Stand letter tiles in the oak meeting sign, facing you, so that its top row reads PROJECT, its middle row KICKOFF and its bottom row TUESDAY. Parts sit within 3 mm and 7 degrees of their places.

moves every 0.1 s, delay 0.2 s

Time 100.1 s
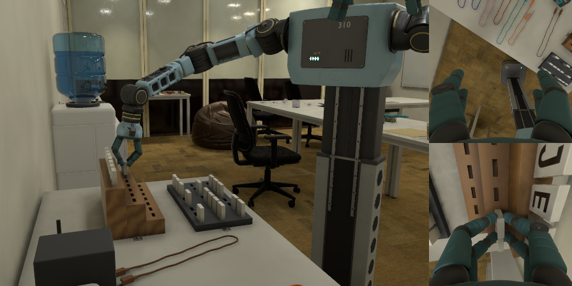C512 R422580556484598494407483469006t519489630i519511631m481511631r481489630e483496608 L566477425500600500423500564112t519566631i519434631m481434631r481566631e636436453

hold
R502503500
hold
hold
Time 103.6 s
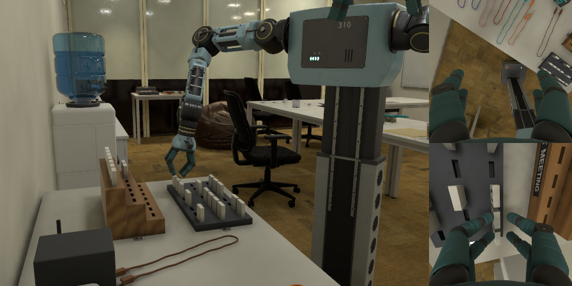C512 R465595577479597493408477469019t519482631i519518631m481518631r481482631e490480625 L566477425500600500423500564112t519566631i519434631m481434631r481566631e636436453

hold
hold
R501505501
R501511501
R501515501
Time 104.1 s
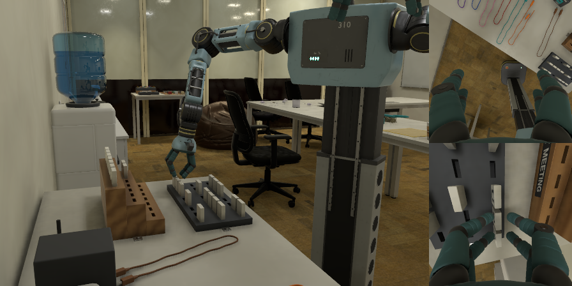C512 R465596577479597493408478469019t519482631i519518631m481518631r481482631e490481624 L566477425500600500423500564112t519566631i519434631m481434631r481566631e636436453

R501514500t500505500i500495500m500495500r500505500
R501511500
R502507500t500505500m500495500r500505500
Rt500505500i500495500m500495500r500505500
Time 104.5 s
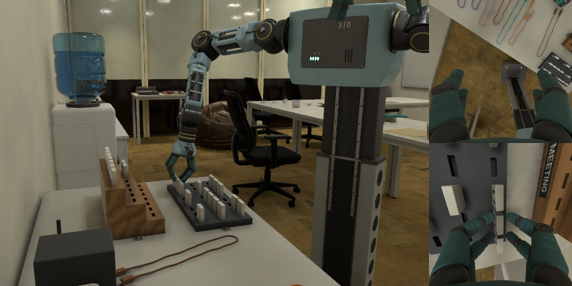C512 R465600577479597493408478469013t519486631i519515631m481515631r481485631e489484623 L566477425500600500423500564112t519566631i519434631m481434631r481566631e636436453

R501502500t500499500i500499500m500499500r500502500
R501501500t500504498i500491497m500492497r500508497
R501499500t500510495i500483492m500483492r500515493
R501490500t500514493i500477488m500477488r500521489
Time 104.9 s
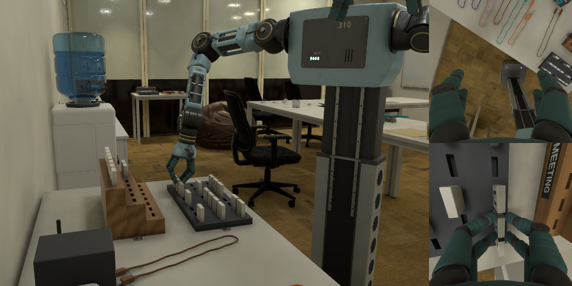C512 R465601577479597493408478469009t519488631i519513631m481513631r481488631e489485623 L566477425500600500423500564112t519566631i519434631m481434631r481566631e636436453

R500479500i500479489m500479489
R496463499t500513494
R491451496
R481446486500499499500
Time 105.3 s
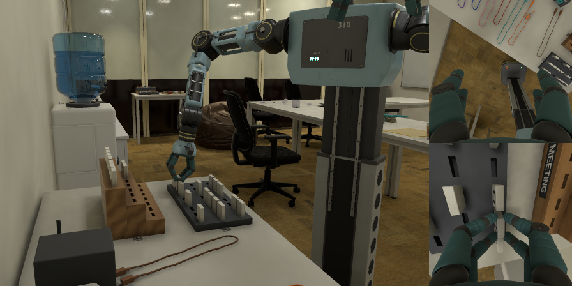C512 R464594576479597493408477469006t519489630i519511630m481511630r481489630e490481624 L566477425500600500423500564112t519566631i519434631m481434631r481566631e636436453

R471447475
R463453462501500498500
R458460455501500498500
R456468450501500497500
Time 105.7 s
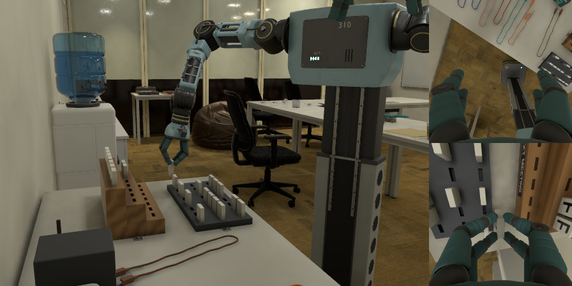C512 R456579570479598493408478468006t519489630i519511630m481511630r481489630e491474626 L566477425500600500423500564112t519566631i519434631m481434631r481566631e636436453

R453475449
R451486450500500498500
R450496455500500499500e483545453
R456510467500500499500
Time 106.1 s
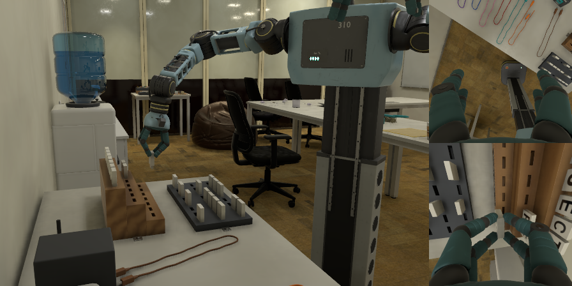C512 R440571554483598494407482468006t519489630i519511630m481511630r481489630e486486618 L566477425500600500423500564112t519566631i519434631m481434631r481566631e636436453

R464519480
R478521491
R489517497
hold
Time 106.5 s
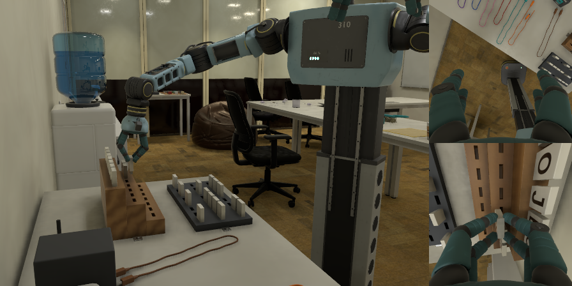C512 R428575545485599494407484468006t519489630i519511630m481511630r481489630e483497605 L566477425500600500423500564112t519566631i519434631m481434631r481566631e636436453

hold
R501501501
hold
hold
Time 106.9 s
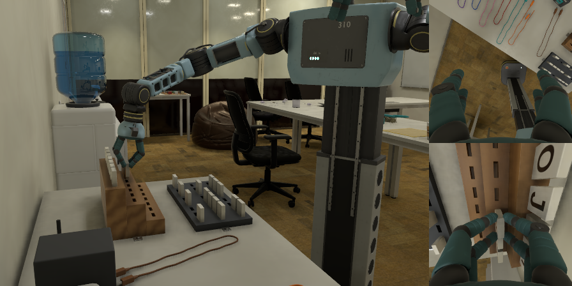C512 R427578545484599494407483468006t519489630i519511630m481511630r481489630e483498604 L566477425500600500423500564112t519566631i519434631m481434631r481566631e636436453

hold
R501500501
R501501501
R501503501
R501504501
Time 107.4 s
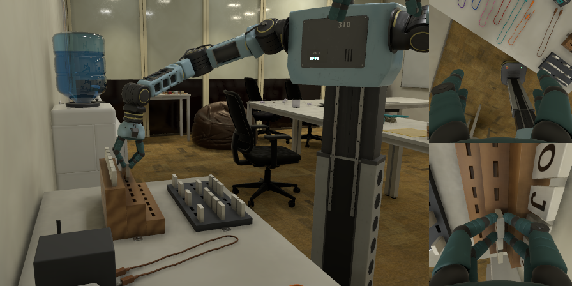C512 R426578545484599494407483468006t519489630i519511630m481511630r481489630e483499604 L566477425500600500423500564112t519566631i519434631m481434631r481566631e636436453

R501505500
R501506500
R502507500
R502508500
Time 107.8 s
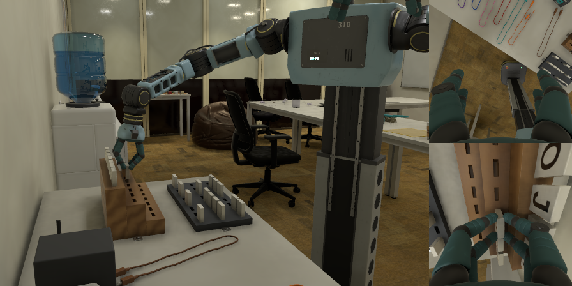C512 R426580545484599494407483468006t519489630i519511630m481511630r481489630e483499603 L566477425500600500423500564112t519566631i519434631m481434631r481566631e636436453

hold
hold
hold
hold
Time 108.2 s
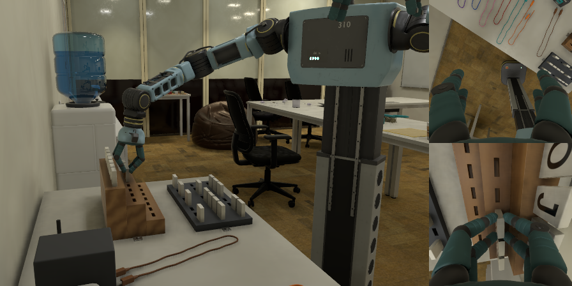C512 R426582545484599494407483468006t519489630i519511630m481511630r481489630e483500602 L566477425500600500423500564112t519566631i519434631m481434631r481566631e636436453

R502499501t500509497i500485493m500484493r500516493
Rt500503499i500495498m500495498r500505498
R502499501t500499500i500501500m500501500r500499500
R502497501t500497500i500503500m500503500r500497500
R502488501t500497500i500503500m500503500r500497500
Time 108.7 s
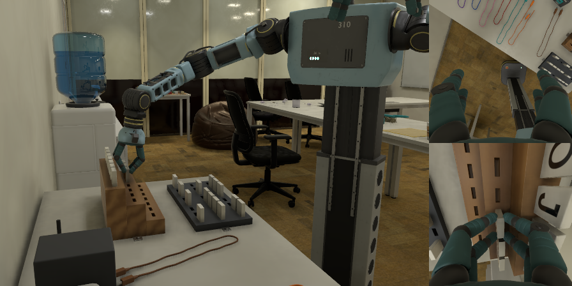C512 R427582545484599494407483468009t519487631i519512631m481512631r481487631e483500603 L566477425500600500423500564112t519566631i519434631m481434631r481566631e636436453

R503480501
R508475504i500502500m500502500r500498500
R514477507t500498500i500502500m500503500r500498500
R523483514i500502500r500498500
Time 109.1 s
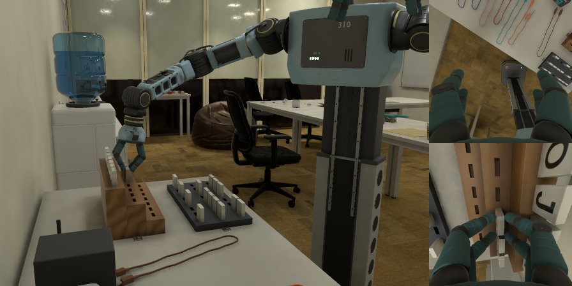C512 R427579546484598494407483468014t519485631i519515631m481515631r481485631e483498605 L566477425500600500423500564112t519566631i519434631m481434631r481566631e636436453

R532489519500500501500
R541495525t500499500i500502500
R548501529
R554507533499500500500
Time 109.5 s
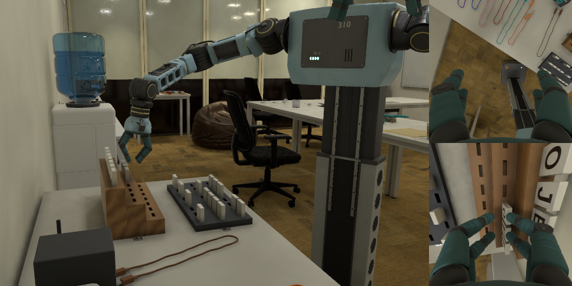C512 R434574550483598494407482468018t519483631i519517631m481517631r481483631e485491614 L566477425500600500423500564112t519566631i519434631m481434631r481566631e636436453

R558511535499500500500
R561515537
R563517538500500500500
R564519538500500501500
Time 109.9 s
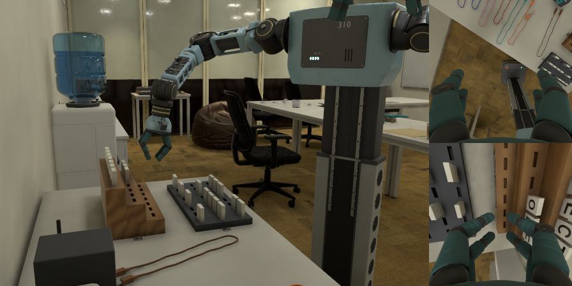C512 R453576562481598494407480468020t519482631i519518631m481518631r481482631e489479623 L566477425500600500423500564112t519566631i519434631m481434631r481566631e636436453

R564520538
R563521537499500500500
R560522535499500500500
R556522533
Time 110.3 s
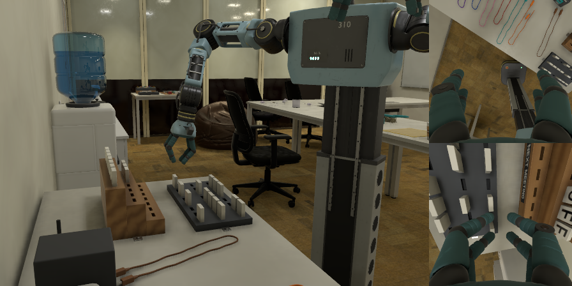C512 R472583574479598494408478468020t519482631i519518631m481518631r481482631e492471627 L566477425500600500423500564112t519566631i519434631m481434631r481566631e636436453

R551521530
R544520525500500500500
R536519521
R524516514
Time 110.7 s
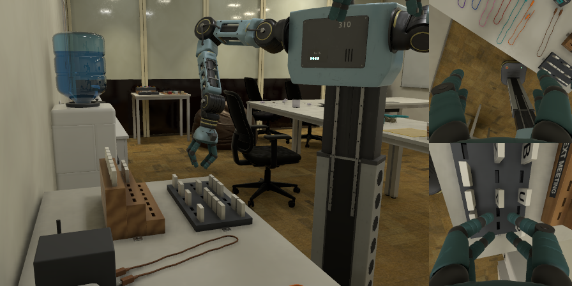C512 R487589583479598493408478468020t519482631i519518631m481518631r481482631e492472627 L566477425500600500423500564112t519566631i519434631m481434631r481566631e636436453

R513513508
R505508503
hold
hold
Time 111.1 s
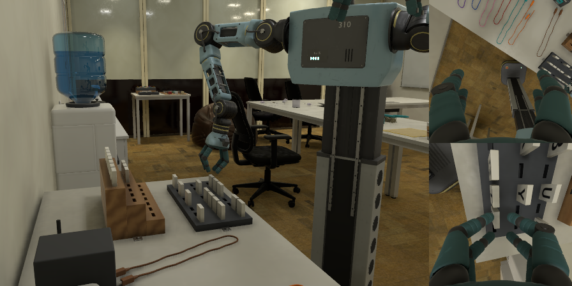C512 R495595587479597493408478468020t519482631i519518631m481518631r481482631e492476627 L566477425500600500423500564112t519566631i519434631m481434631r481566631e636436453

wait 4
R500500500
hold
hold
R501500501
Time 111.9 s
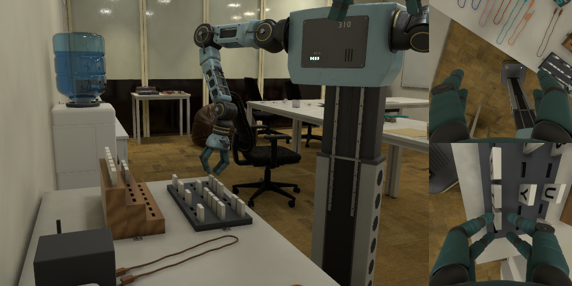C512 R495595587479598493408478468020t519482631i519518631m481518631r481482631e492476627 L566477425500600500423500564112t519566631i519434631m481434631r481566631e636436453

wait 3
R501505500
R501511500
R501515500
R501514500t500504500i500496500m500496500r500505500
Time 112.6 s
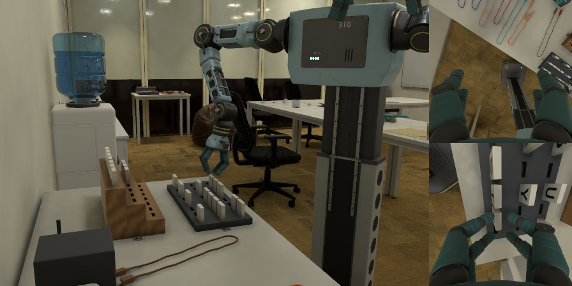C512 R495597587479598493408478468020t519482631i519518631m481518631r481482631e491477627 L566477425500600500423500564112t519566631i519434631m481434631r481566631e636436453

R501511501
R501507501r500505500
R501504501t500504500i500496500m500496500r500505500
Ri500496500m500496500r500505500
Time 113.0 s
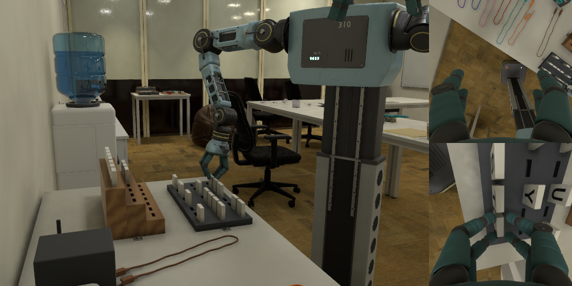C512 R495601587479598493408478468013t519486631i519515631m481514631r481487631e491481626 L566477425500600500423500564112t519566631i519434631m481434631r481566631e636436453

Rt500502500i500499500m500501500r500499500
R501498500t500503498i500493497m500492497r500508496
R501490500t500509496i500484493m500483492r500517492
R500480500t500513493i500478489m500477488r500522488
R497469499499500501500t500512494i500480490m500479489
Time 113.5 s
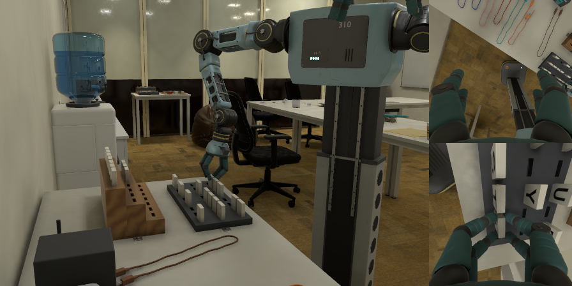C512 R495601587479598493408478468009t519488630i519513631m481513631r481489631e491481626 L566477425500600500423500564112t519566631i519434631m481434631r481566631e636436453

R491462496r500521489e508466508
R481458488500500500500m500480490
R470457478
R461459468t500512495
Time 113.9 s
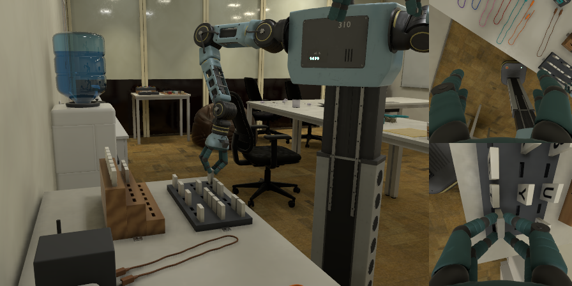C512 R492590586478597493408477468007t519489630i519512630m481512630r481489630e493471628 L566477425500600500423500564112t519566631i519434631m481434631r481566631e636436453

R456463460500500499500
R453467454500500499500
R452472451500500498500
R451476449
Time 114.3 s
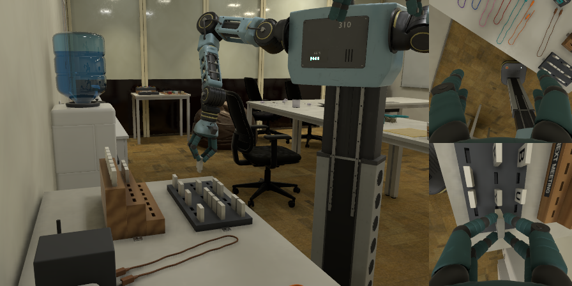C512 R478578574479598494408479468007t519489630i519512630m481512630r481489630e494466628 L566477425500600500423500564112t519566631i519434631m481434631r481566631e636436453

R451479448
R450483448500500499500
R449487448500500499500
R447491449500500499500
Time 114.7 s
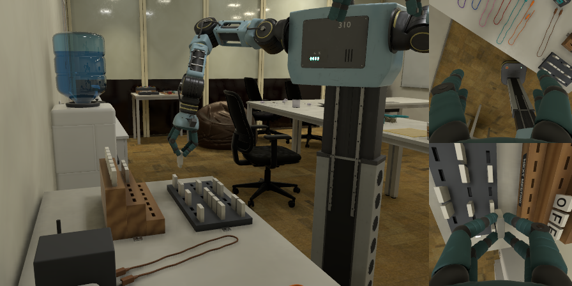C512 R464572560481598494407480468007t519489630i519512630m481512630r481489630e489476624 L566477425500600500423500564112t519566631i519434631m481434631r481566631e636436453

R446496451500500499500
R447503456
R450510463500500500500
R457518473500500500500
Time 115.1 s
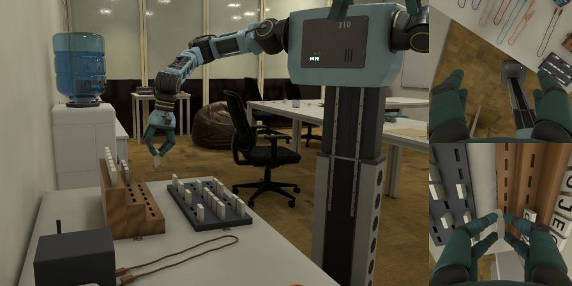C512 R444569542484599495407483468007t519489630i519511630m481512630r481489630e484494612 L566477425500600500423500564112t519566631i519434631m481434631r481566631e636436453

R465523483e495522460
R477522492
R488517497
hold
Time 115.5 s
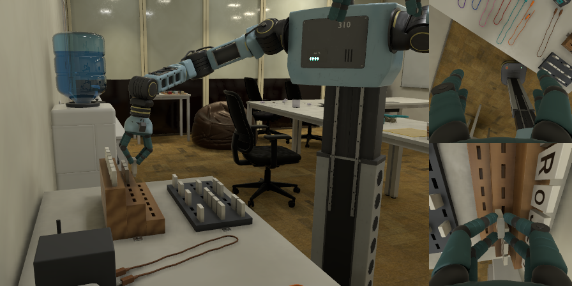C512 R432575535485599494407484468007t519489630i519511630m481512630r481489630e483502599 L566477425500600500423500564112t519566631i519434631m481434631r481566631e636436453

R500504501
hold
hold
R501500501
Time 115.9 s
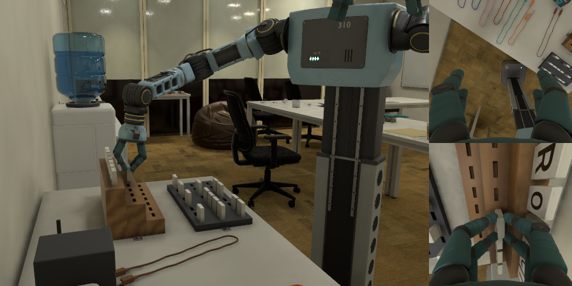C512 R430578534484599494407483468007t519489630i519511630m481512630r481489630e483503597 L566477425500600500423500564112t519566631i519434631m481434631r481566631e636436453

hold
R501500501
R502501501500501500500
R502502501500502500500
R502503501
R501504500
